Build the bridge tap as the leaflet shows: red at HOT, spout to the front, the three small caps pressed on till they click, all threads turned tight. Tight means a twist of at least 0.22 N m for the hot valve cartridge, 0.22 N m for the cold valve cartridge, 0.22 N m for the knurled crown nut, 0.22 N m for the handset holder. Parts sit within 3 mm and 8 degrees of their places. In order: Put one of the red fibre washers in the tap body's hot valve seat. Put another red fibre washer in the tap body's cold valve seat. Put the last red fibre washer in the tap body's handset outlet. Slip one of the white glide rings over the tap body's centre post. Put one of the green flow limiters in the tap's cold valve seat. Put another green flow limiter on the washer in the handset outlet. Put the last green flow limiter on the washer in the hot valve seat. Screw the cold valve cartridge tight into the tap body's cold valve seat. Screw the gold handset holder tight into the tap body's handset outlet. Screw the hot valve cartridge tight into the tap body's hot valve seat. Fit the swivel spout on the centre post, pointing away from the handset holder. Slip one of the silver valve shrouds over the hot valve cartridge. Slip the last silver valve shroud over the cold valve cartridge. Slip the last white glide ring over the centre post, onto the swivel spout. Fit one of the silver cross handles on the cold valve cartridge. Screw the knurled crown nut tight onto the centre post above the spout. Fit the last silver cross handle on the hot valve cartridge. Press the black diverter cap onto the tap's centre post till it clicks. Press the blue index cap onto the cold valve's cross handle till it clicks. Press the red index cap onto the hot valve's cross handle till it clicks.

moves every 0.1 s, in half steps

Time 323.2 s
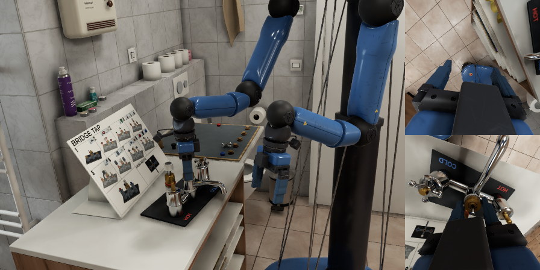C521 R483642525500600500510500400037e542590579 L541637478482598492457500590094e619607515

hold
hold
R502498500500506500500
R502498500500546500500
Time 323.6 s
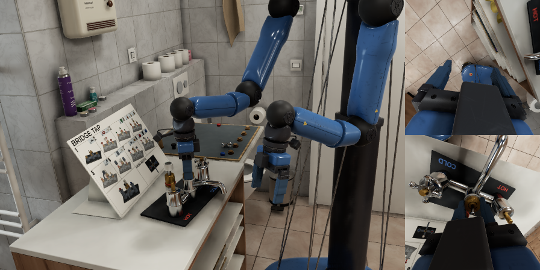C521 R483642525500600500503500400035e542590579 L540637478482598492457500590094e619607515

R502498500500586500500
R502498500500604500500
R500498500500608500500
R500498500500610500500
